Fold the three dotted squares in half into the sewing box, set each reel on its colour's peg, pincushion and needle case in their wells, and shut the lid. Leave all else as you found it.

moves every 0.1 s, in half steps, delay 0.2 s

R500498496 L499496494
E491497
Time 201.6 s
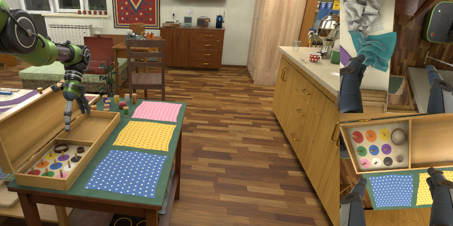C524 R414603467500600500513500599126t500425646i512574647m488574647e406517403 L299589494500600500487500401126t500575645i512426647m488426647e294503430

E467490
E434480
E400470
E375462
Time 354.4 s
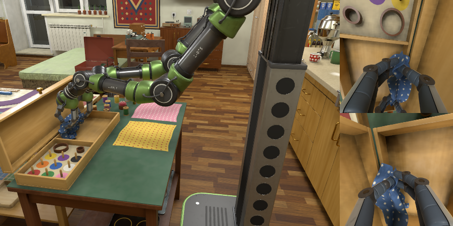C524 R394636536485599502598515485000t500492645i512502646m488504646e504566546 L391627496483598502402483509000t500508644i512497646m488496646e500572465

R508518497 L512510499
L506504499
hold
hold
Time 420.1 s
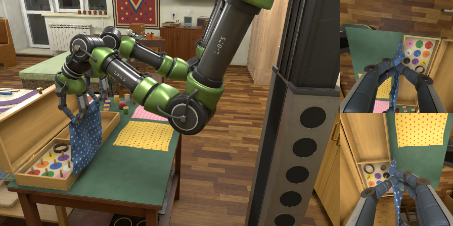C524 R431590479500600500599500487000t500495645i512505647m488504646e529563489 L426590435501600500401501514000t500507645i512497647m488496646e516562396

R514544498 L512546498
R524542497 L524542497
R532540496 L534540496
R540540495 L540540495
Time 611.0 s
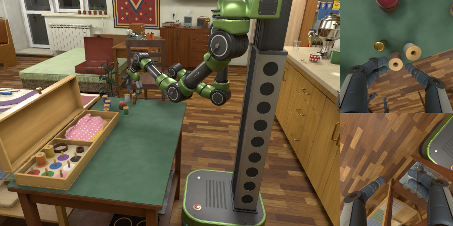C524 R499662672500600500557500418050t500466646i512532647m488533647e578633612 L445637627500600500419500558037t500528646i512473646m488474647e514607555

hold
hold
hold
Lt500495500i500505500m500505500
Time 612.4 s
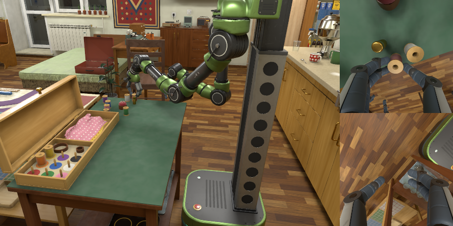C524 R499662672500600500557500418050t500466646i512532647m488533647e578633612 L445639627500600500419500558024t500520645i512479647m488480646e514607555

Lt500493498
hold
Lt500492498m500505499
hold
Li500508498m500506499
L502496498m500506498
L502484498
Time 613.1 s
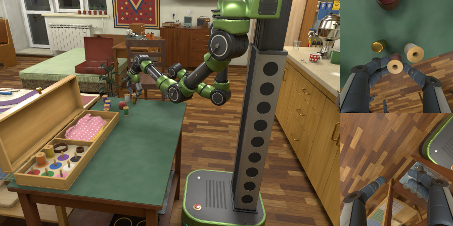C524 R499662672500600500557500418050t500466646i512532647m488533647e578633612 L445639627500600500419500558023t500520645i512479646m488481646e514608555

L502470498t500491497m500506498
L504454497
L503446496
L503446496i500509497m500507498
L501450494
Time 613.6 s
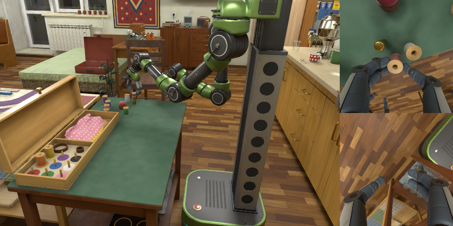C524 R499662672500600500557500418050t500466646i512532647m488533647e578633612 L445635627500600500419500558023t500520645i512479647m488481646e514607555

L501460490500498500500t500490497
L498470482
L494476469500494500500
L490478455500490500500
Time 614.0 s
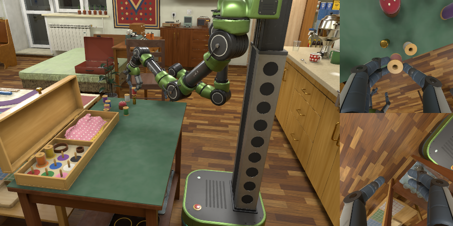C524 R499662672500600500557500418050t500466646i512532647m488533647e578633612 L445626626500600500418500558023t500520645i512479646m488481646e513605556

L486480439500486500500
L484482427500482500500
L481482416498480500500
L477482404498476500500
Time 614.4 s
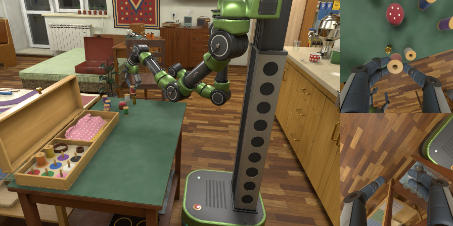C524 R499662672500600500557500418050t500466646i512532647m488533647e578633612 L443623618500600500415500553023t500520645i512479646m488481646e512607553

L474482394498474500500
L471484387500472500500
L470486379500472500500
L467486373500470500500
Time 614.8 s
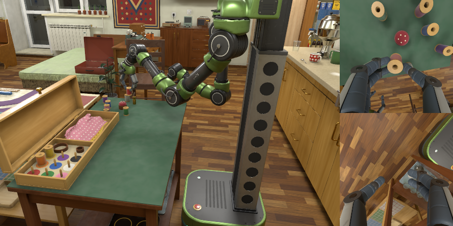C524 R499662672500600500557500418050t500466646i512532647m488533647e578633612 L439620602500600500409500540023t500520645i512479646m488481646e511610546

L467486367500470500500
L464486365498468500500
L464488364498468500500
L464490364498468498500
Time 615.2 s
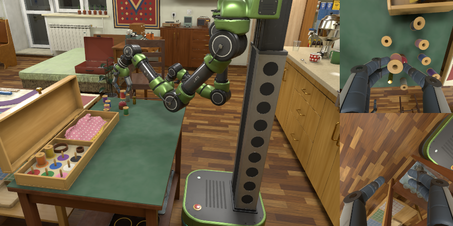C524 R499662672500600500557500418050t500466646i512532647m488533647e578633612 L433618581500600501403500524023t500520645i512479646m488481646e509613537

L464492364500470500500
L464492365500470500500
L465494369500470500500
L465494373498472500500
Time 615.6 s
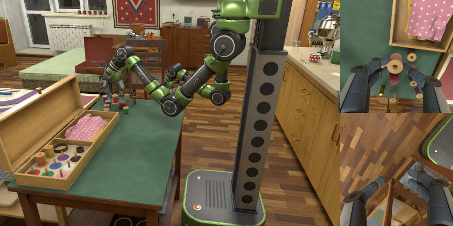C524 R499662672500600500557500418050t500466646i512532647m488533647e578633612 L427617558500600500400500506023t500520645i512479646m488481646e506615528

L466494379498474500500
L467496383498476500500
L467498387500478500500
L466498392500480500500
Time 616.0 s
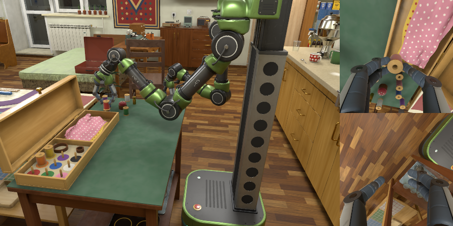C524 R499662672500600500557500418050t500466646i512532647m488533647e578633612 L421616539500600500400500491023t500520645i512479646m488481646e503614522

L465498390498480500500
L463498388498478500500
L463500384498478500500
L460498382500478502500
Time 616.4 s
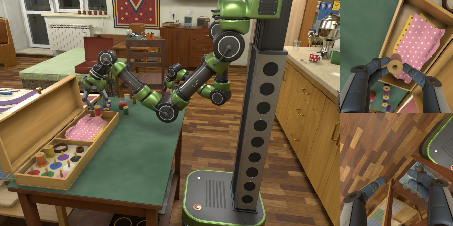C524 R499662672500600500557500418050t500466646i512532647m488533647e578633612 L414616518501600500403501477023t500520645i512479646m488481646e499612513

L458500378500478502500
L458500378500478502500
L456500379498478500500
L456500379498478500500
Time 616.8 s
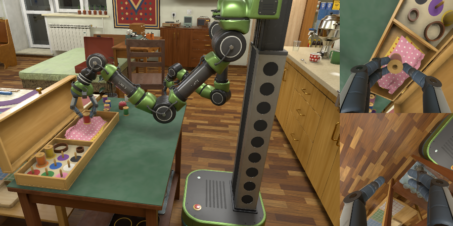C524 R499662672500600500557500418050t500466646i512532647m488533647e578633612 L408616501500600500406501466023t500520645i512479646m488481646e495610506

L456500381498478500500
L456500383500480502500
L459500386500480502500
L459500390498482502500
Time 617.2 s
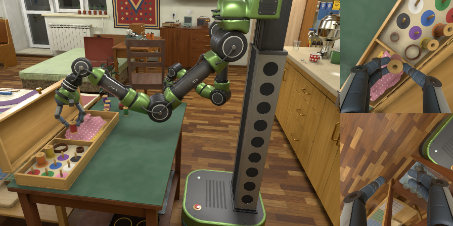C524 R499662672500600500557500418050t500466646i512532647m488533647e578633612 L400616480501600500411501454023t500520645i512479646m488481646e490604498

L460500396498482502500
L461500402498484502500
L462502410498486502500
L465502416498488502500
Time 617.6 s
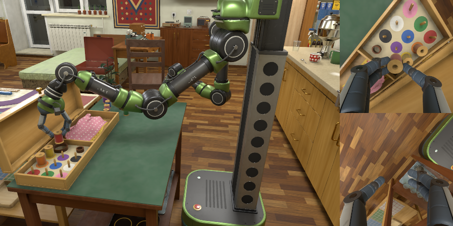C524 R499662672500600500557501418050t500466646i512532647m488533647e578633612 L392617459501600500417501444023t500520645i512479646m488481646e483593487

L468502426498490500500
L471500433500492502500
L475502445500494502500
L478504454500496502500
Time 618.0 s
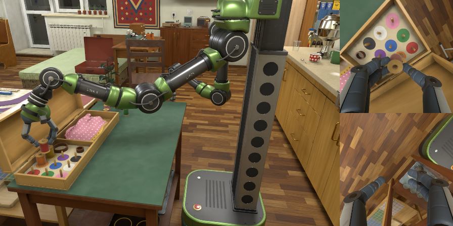C524 R499662672500600500557501418050t500466646i512533647m488533647e578633612 L386618446501600500421501438023t500520645i512479646m488481646e479586482

L479508464
L482510472
L485516480
L490520485
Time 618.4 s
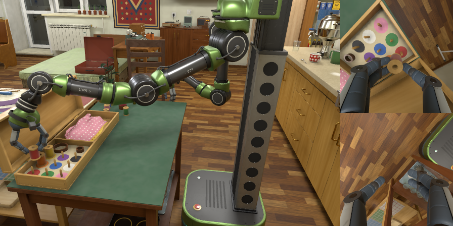C524 R499662672500600500557501418050t500466646i512532647m488533647e578633612 L381619437501600500423501436023t500520645i512479646m488481646e475574476

L495522493
L499518496
L502512502
hold
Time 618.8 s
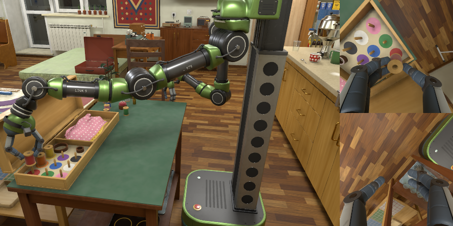C524 R499662672500600500557501418050t500466646i512532647m488533647e578633612 L379622434500600500423501436023t500520645i512479646m488481646e474570475

hold
hold
hold
hold
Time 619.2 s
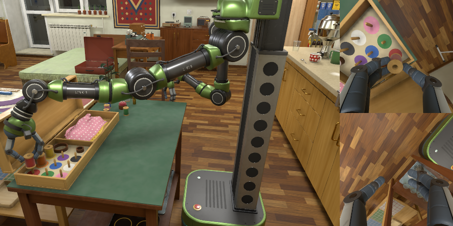C524 R499662672500600500557501418050t500466646i512532647m488533647e578633612 L379624434500600500423500436023t500520645i512479646m488481646e474570475

hold
L506496503t500491498i500510497
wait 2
L503496504
hold
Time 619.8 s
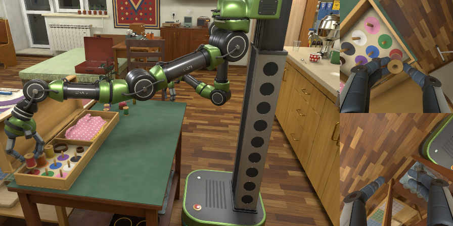C524 R499662672500600500557501418050t500466646i512532647m488533647e578633612 L380624435500600500423500436023t500520646i512479646m488481646e475572476

hold
L502502502
L502508502
L502514500
L504518499
L504522501
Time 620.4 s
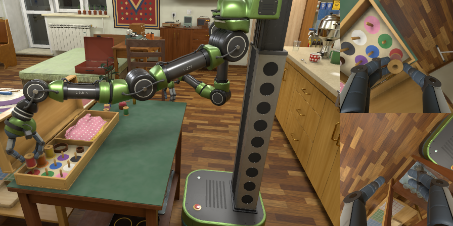C524 R499662672500600500557501418050t500466646i512532647m488533647e578633612 L380625435500600500423500436023t500520646i512479646m488481646e474571476

L504524501
L502524502
L502520502
L502516500
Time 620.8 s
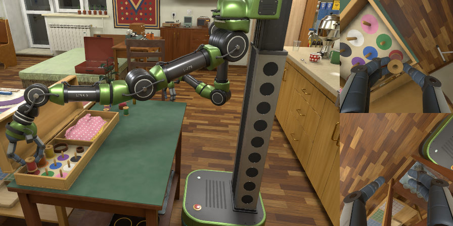C524 R499662672500600500557501418050t500466646i512532647m488533647e578633612 L380629435500600500423500436023t500520646i512479646m488481646e475571476

L504512501
hold
L504502501
hold
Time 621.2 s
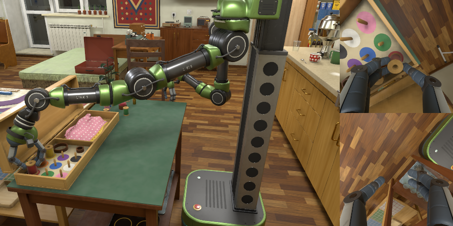C524 R499662672500600500557501418050t500466646i512532647m488533647e578633612 L379632435500600500423500436023t500520646i512479646m488481646e474570475

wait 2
Lt500495499i500505499m500504499
Lt500501500i500501500m500501500
Lt500502500i500498500m500498500
Lt500503500i500497500m500497500
Lt500503500i500496500m500496500
Lt500505500i500495500m500495500
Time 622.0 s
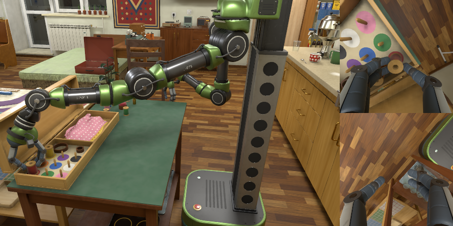C524 R499662672500600500557501418050t500466646i512532647m488533647e578633612 L380633435500600500423500436026t500522646i512478647m488480646e474570476

L502496502i500498500
hold
hold
Lm500499500
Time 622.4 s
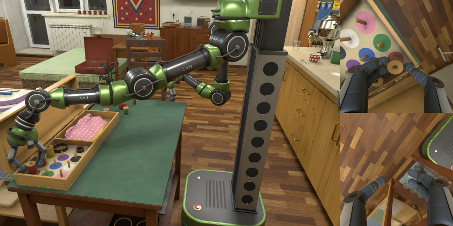C524 R499662672500600500557501418050t500466646i512533647m488533647e578633612 L379633435500600500423500436035t500527646i512474647m488475646e474570475

Lt500500499
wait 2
L504482501
L504468501t500502500
L504456503
L507454505
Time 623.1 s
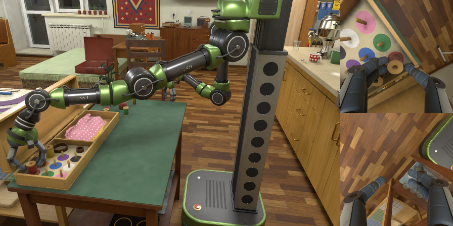C524 R499662671500600500557501418050t500466646i512532647m488533647e578633612 L379633435500600500423500436035t500526645i512474647m488474646e474570475

L509462511
L512472517
L520482530500504500500
L528484543500506500500i500499500m500499500
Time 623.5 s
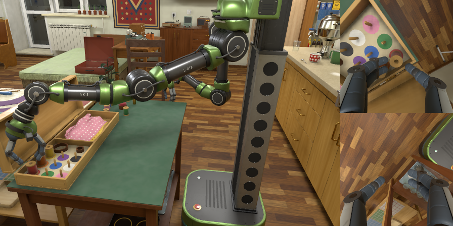C524 R499662672500600500557501418050t500466646i512532647m488533647e578633612 L380625435500600500423500436037t500528645i512474647m488474646e475574476

L538486560500508500500
L544486571500508500500
L549488582500510498500m500499500
L552488592500512498500t500501500i500499500
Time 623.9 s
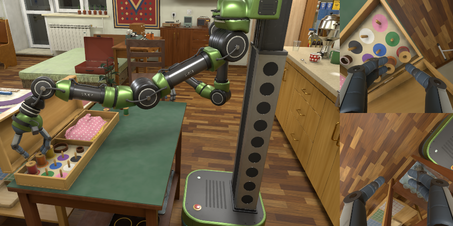C524 R499662671500600500557501418050t500466646i512532647m488533647e578633612 L383623441500600500421500438037t500528645i512473647m488474646e478583479

L558488601500514498500
L561490609500516500500i500499500m500499500
L563490613502516500500
L564492617502516498500t500501500i500499500m500499500
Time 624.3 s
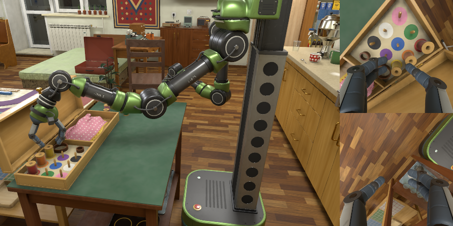C524 R499662672500600500557501418050t500466646i512532647m488533647e578633612 L392621456500600499417499443039t500528645i512473647m488473646e485596487

L564492619502518498500
L562494621500518498500i500499500m500499500
L560496619500518498500
L558496618502518498500
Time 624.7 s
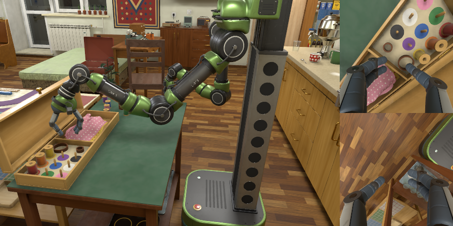C524 R499662672500600500557501418050t500466646i512532647m488533647e578633612 L404620478499600500412499453040t500529645i512472647m488472646e494609498

L555498612502518498500
L550498608502518498500
L548498607500518500500
L544500607500520500500
